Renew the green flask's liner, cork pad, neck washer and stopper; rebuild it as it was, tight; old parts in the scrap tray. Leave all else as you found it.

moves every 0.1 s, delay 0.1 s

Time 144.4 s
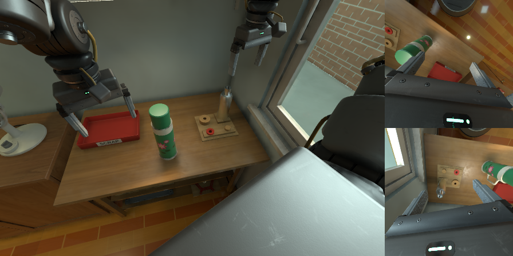C550 R545568373500600500416500445110e589487328 L448576315500600500416500445110e431477255

hold
R500502500 L500503500
R500509500e500509500 L500509500e500509500
R500516500e500516500 L500515500e500516499
R500517500e500518499 L500517500e500518498
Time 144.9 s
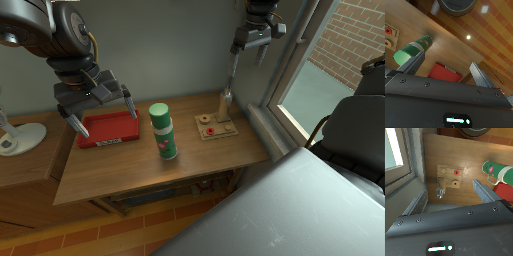C550 R545569373500600500416500445110e589487328 L448576315500600500416500445110e431478255

R500510500e500511499 L500511500e500512499
hold
hold
hold
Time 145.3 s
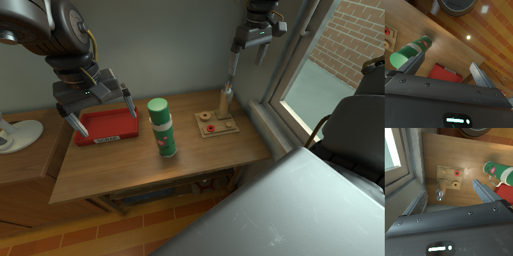C550 R545568373500600500416500445110e589487328 L448576315500600500416500445110e431477255

hold
hold
B498500503
B493500511
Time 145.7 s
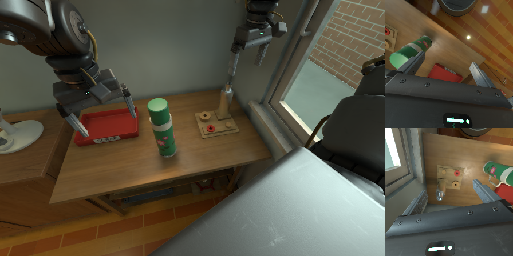C550 R545569372500600500416500445110e589487328 L448576315500600500416500445110e431477254

B486500525
R499499498 L499499497 B477499539
R498498497 B470499551
B463498561
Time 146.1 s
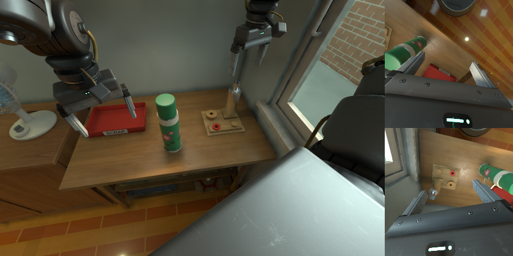C550 R545569373500600500416500445110e589487327 L448576315500600500416500445110e431477254

R499498497 L500498497 B460498567
L500499499 B456497573
B455497576
B454497576
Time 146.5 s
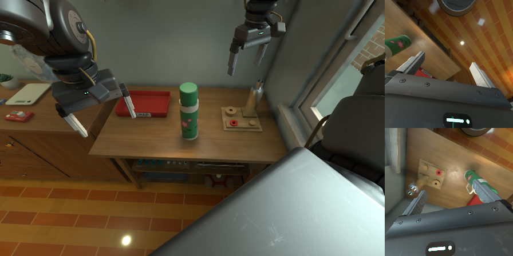C550 R544569373500600500416500445110e589487328 L448576315500600500416500445110e431477254

B456497572
B459497567
B465498558
B471498547
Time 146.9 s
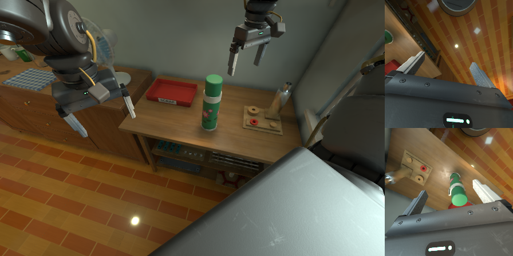C550 R544568373500600500416500445110e589487329 L448576315500600500416500445110e431477255

B478499535
R501501502 L501501502 B486499522
R501501502 B494499509
R502501502 L501500502
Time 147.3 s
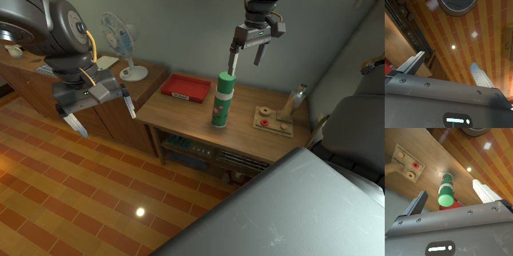C550 R545568373500600500416500445110e589487329 L448576315500600500416500445110e431477255

hold
hold
hold
hold
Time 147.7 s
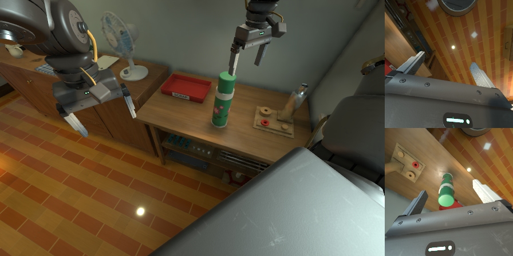C550 R545569373500600500416500445110e589487328 L448576315500600500416500445110e431477254

hold
hold
hold
B500500500
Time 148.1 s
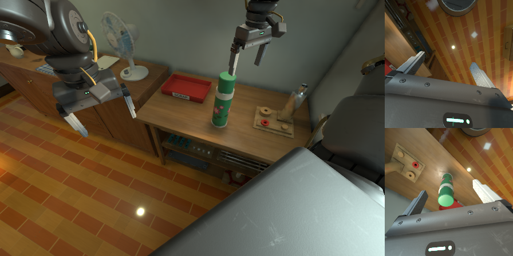C550 R545569373500600500416500445110e589487328 L448576315500600500416500445110e431477254

R501499500
R503498499500500501500
R506497500501501502500
R509497500501501502500
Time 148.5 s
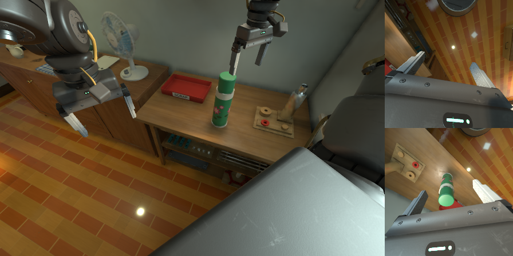C550 R546568373499600500416499446110e591487327 L448576315500600500416500445110e431477255

R511496500501502503500
R513496500501502504500e517503491
R514496500502502505500e520503489
R516496499502502505500e522506488
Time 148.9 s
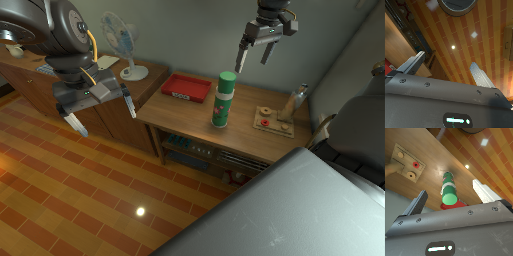C550 R551566373493600502415495448110e598488324 L448576315500600500416500445110e431477255

R517496499502502506500e524509488
R518498498502501507500e527511487
R517499498502501507500e528513487
R517501497502501508500e529517487
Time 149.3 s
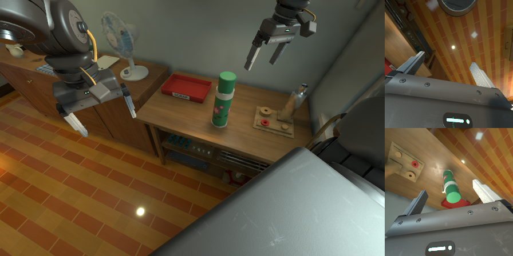C550 R559565373483598505415488449110e609493319 L448576315500600500416500445110e431477255

R516502497502501509500e529520487
R513504496502500510500e529523488
R510506496502499510500e528527489
R507509496501498511500e527531491
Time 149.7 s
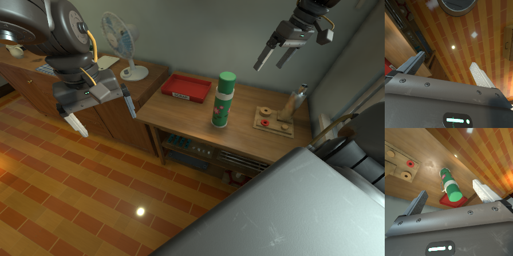C550 R564567371469595508417477449110e622503314 L448576315500600500416500445110e431478255

R503510496501497512500e525534493
R497511496502496512500
R492511496503495512500
R487511497503493512500
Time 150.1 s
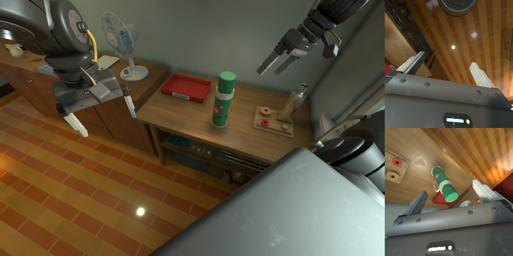C550 R564571370453588508425465444110e632518311 L448576315500600500416500445110e431477254

R481510497503492512500e511541507
R475509497503490512500e506541512
R469507497504488512500e502542516
R464504497505487512500e497539519
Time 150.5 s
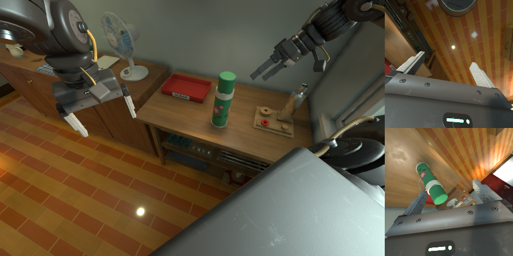C550 R554575368437577504441456432110e635535316 L448576315500600500416500445110e431477255

R459500496506486511500e492535523
R455496494506485511500e486530526
R453492493507484510500e482526527
R451488491509483509500e478521529
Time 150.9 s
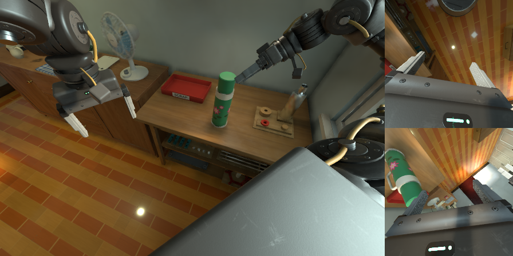C550 R536574366425566495465455418110e629549326 L448576315500600500416500445110e431477255

R450484489510482507500e474513532
R450482486511482506500e471506532
R450478483513481505500e468499532
R452476480514481504500e467492530
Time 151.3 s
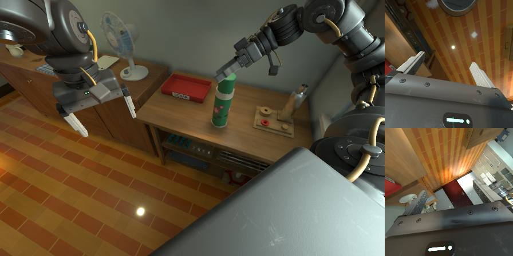C550 R515567360422561485492467406110e617552340 L448576315500600500416500445110e431477254

R456476479514482503500e467485526
R459476477515482501500e466479525
R462478476516482500500e464473521
R466483474516482498500e465469517
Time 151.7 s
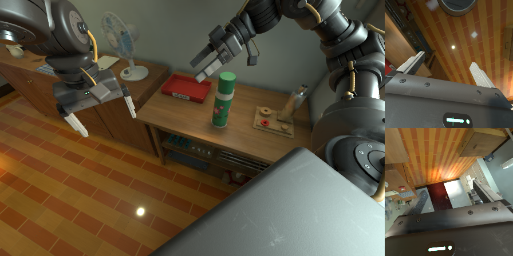C550 R498558350426564478519488403110e602544350 L448576315500600500416500445110e431478255

R470489474516482496500e466466513
R475497476517481494500e467463509
R481505479518479491500e465460506
R488512483517480488500e467460502
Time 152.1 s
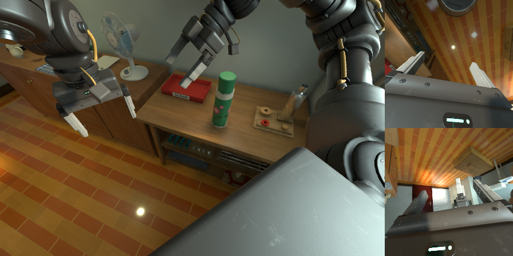C550 R487556341439575476546509411110e588528354 L448576315500600500416500445110e431477255

R494517488515481487500e469461498
R500518493514483487500e473465495
R505517497512484487500e476466492
R509515500511486486500e478467490
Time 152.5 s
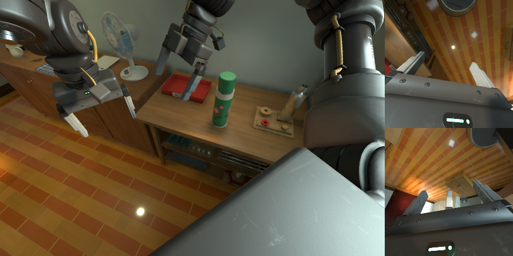C550 R487563337460589480569515429110e576513352 L448576315500600500416500445110e431477255

R511513503511488487500e480469489
R512510505510489488500e482471488
R513508506508491488500e484473487
R514505507507492489500e486475486
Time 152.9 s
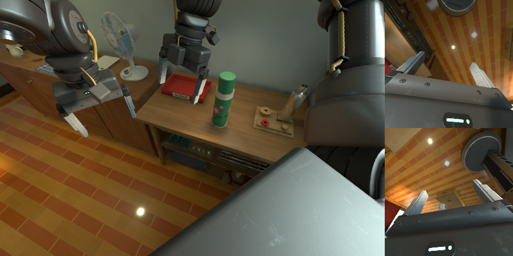C550 R492568339480597488582510443110e569501347 L448576315500600500416500445110e431477255

R513503508507493490500e488478487
R513501508506494492500e490481488
R512500507505496492500e492484489
R511500506504497493500e493486490
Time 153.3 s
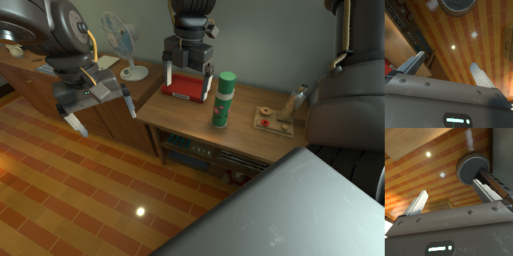C550 R497569342493600495587504451110e565493342 L448576315500600500416500445110e431477255

R509499505504497495500e494488491
R507499504503497496500e497491493
R506499503502498497500e497494495
R503499502
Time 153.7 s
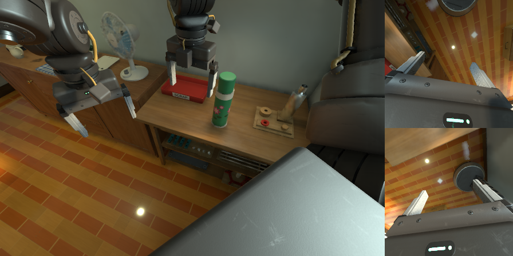C550 R500568344499600500589500455110e563489339 L448576315500600500416500445110e431477255

hold
hold
hold
B506500497
B517500493
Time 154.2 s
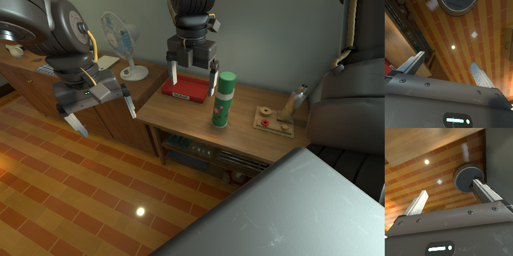C550 R500568344500600500589500455110e563489339 L448576315500600500416500445110e431478255

B530500487
B542499483
R498503506 B552499478
B560499476
